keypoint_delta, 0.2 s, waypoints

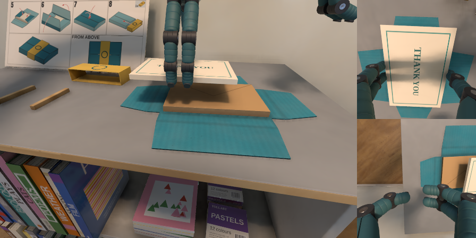R 241 11 267, -8 100 0, -99 -8 11, 20, tips 0 -19 129, 12 18 131, -12 18 131. L 9 75 297, -1 100 -2, 13 2 99, 105, tips 0 61 146, 12 -61 147, -12 -61 147. Base. Head 11 32. Camera 190, 0 52 85, 100 0 0

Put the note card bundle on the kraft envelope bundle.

R500500500495500500504500499t500500500i500500500m500500500 L512504500500500486503501515t500489501i500508501m500509501 B500500500
